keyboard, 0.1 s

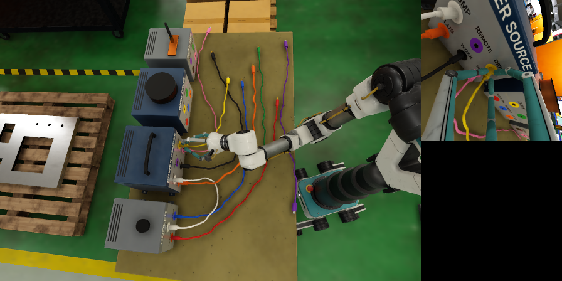R -223 954 310, -85 50 15, -12 -46 88, 18, tips 0 -16 198, 9 7 197, -17 8 199. Base. Camera 1089, -11 94 32, 99 12 0

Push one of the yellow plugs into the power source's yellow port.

> d13 r1 w6 e3 z7 thumb 0 -2 1 index 3 1 1
